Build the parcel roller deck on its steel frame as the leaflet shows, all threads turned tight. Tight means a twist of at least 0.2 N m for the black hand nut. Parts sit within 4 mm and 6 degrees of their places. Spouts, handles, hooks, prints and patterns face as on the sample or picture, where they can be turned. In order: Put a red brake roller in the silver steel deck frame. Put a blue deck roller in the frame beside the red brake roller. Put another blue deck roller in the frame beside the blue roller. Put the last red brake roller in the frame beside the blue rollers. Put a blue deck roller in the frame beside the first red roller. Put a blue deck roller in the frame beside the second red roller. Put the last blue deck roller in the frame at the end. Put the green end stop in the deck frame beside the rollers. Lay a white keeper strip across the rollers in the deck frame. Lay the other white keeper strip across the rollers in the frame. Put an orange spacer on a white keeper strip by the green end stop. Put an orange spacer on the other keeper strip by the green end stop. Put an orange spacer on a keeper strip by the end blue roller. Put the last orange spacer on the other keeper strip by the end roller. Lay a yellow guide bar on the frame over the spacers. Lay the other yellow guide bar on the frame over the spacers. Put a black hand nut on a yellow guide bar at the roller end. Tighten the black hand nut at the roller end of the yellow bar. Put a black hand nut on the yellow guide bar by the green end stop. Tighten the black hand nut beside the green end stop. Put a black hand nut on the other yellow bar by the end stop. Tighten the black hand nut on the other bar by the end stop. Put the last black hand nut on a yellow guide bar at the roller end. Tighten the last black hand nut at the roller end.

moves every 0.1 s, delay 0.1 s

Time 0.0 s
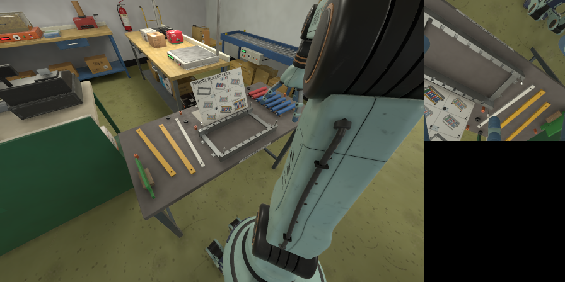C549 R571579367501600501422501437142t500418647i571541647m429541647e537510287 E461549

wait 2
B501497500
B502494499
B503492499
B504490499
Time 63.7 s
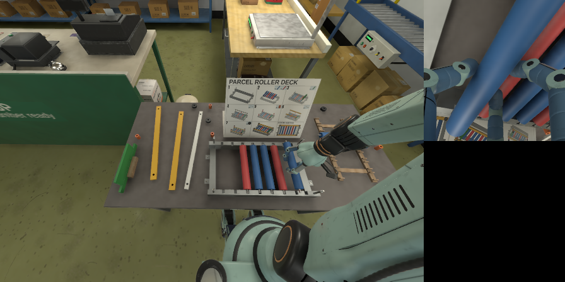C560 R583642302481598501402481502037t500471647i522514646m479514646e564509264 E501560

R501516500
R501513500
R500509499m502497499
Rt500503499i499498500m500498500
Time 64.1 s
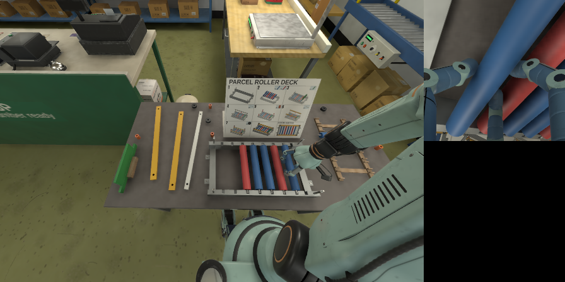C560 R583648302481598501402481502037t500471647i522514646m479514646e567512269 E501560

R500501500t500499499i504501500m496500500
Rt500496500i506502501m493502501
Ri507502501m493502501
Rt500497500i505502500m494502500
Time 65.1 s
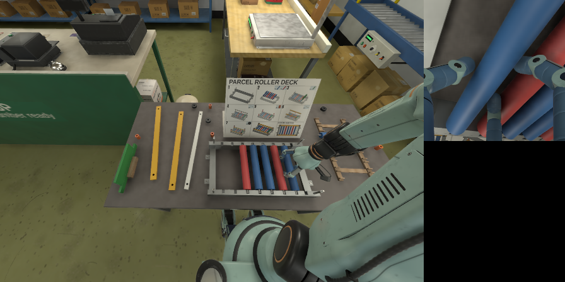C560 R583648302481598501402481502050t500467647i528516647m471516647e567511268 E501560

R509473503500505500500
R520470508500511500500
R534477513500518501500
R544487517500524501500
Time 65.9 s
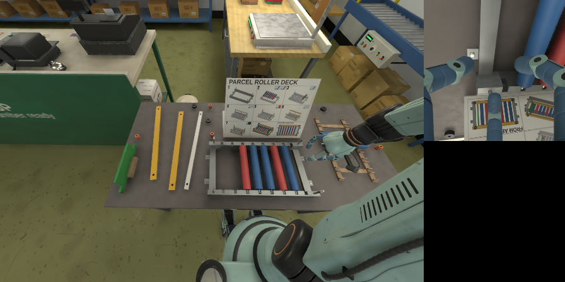C560 R610633313483598511416480550052t500466647i529517647m471517647e575513267 E501560

R548499519500527499500
R547499519500527499500
R547499519500527499500
R548499519501526500500
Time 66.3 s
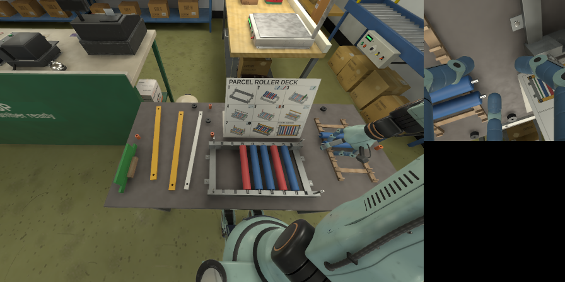C560 R632632321489598516443480580052t500466647i529517647m471517647e585519271 E501560

R548498519501527499500
R547498519500527499500
R546499518500526499500
R543500517501524499500
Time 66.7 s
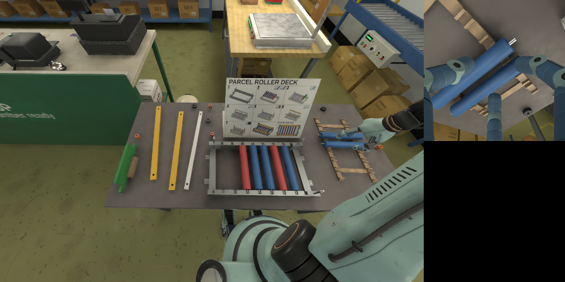C560 R653631329496598519480480596052t500466647i529517647m471517647e596527276 E501560

R533499513501518499500
R521499509500512499500
R510499504500507499500
R503500501
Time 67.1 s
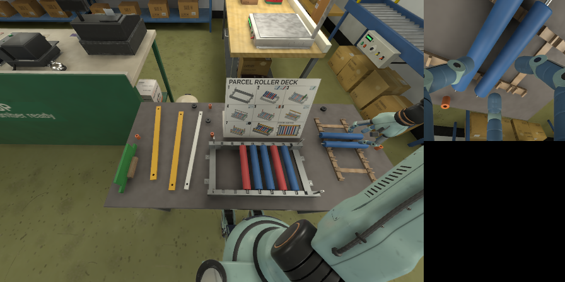C560 R666631334501598520504480598052t500466647i529517647m471517647e601532278 E501560

hold
hold
R499508500
R498518499
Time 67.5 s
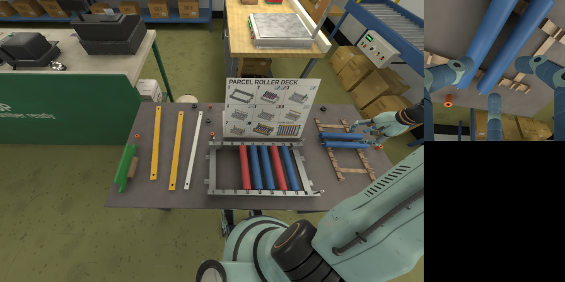C560 R666632334502598520504480598052t500466647i529517647m471517647e601532278 E501560

R498529498
R498535498
R498534499
R499527501
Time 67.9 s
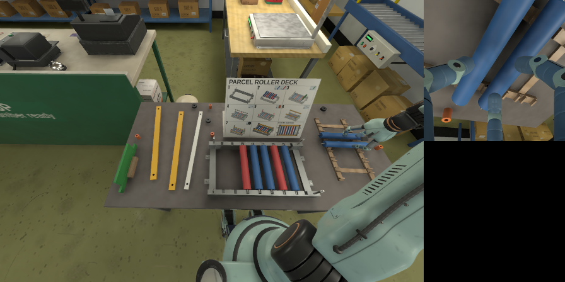C560 R665646334502598520504480598052t500466647i529517647m471517647e604537281 E501560

R500519502
R499513502
R500507502
R500502501
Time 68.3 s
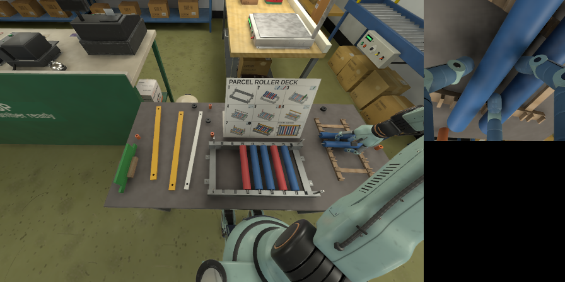C560 R665652335502598520504480598052t500466647i529517647m471517647e606540283 E501560

hold
Rt500505500i495497500m504497500
hold
Rt500505500m504497500
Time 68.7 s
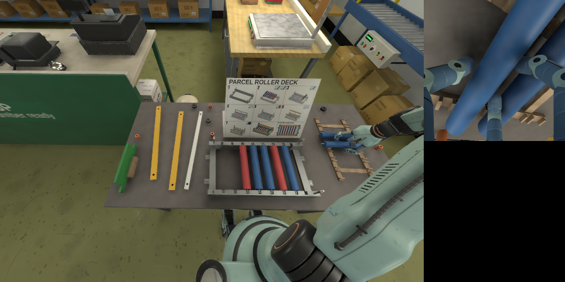C560 R665652335502598520504480598045t500470647i526515647m473515647e606540283 E501560

Rt500505500i495497500m505497500
Rt500501500i495497500m505497500
Rt500502499i498498499m502498499
Rt500505498i496497498m504497498
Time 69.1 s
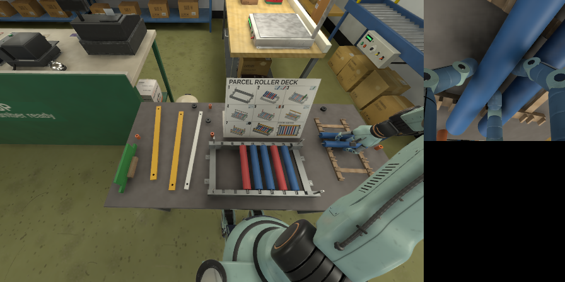C560 R665652335502598520504480598040t500470647i523514647m477514647e606540283 E501560

hold
Rt500507498i495497498m505497498
hold
hold
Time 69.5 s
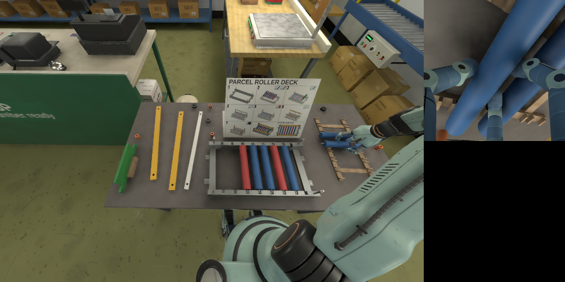C560 R665652335502598520504480598037t500472647i521514646m478514646e606540283 E501560

R500490500
R499480499500501500500
R494471492500503500500
R487468484500505500500
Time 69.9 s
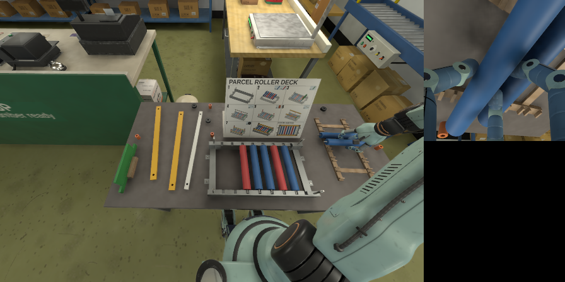C560 R664645333502598520506479598037t500472647i521514646m479514646e603536280 E501560

R478474473500508500500
R471485464500511501500
R465491463500513501500
R461494467499514500500
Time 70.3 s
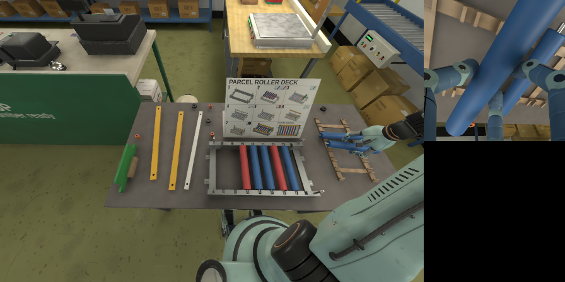C560 R652637320505598521522478595037t500472647i521514646m479514646e591522272 E501560

R457494472499515500500
R453494477499515501500
R451494482499515501500
R450494487499516501500
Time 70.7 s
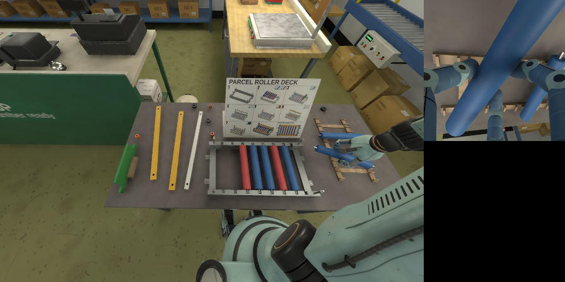C560 R632634309510598519543479588037t500472647i521514646m479514646e575512264 E501560

R450494491500516501500
R449494493500516501500
R448494495500516501500
R449494497499516501500
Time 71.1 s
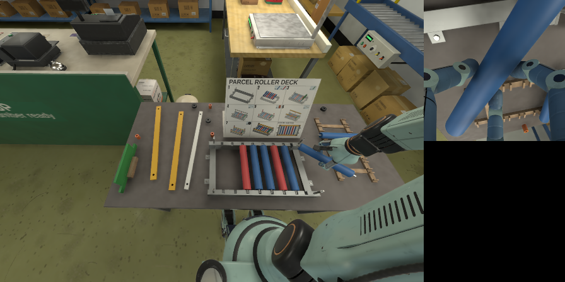C560 R610632306514598516563479575037t500472647i521514646m479514646e560506255 E501560

R449494498499516501500
R448494499500516501500
R448494499500515501500
R449494499500515501500
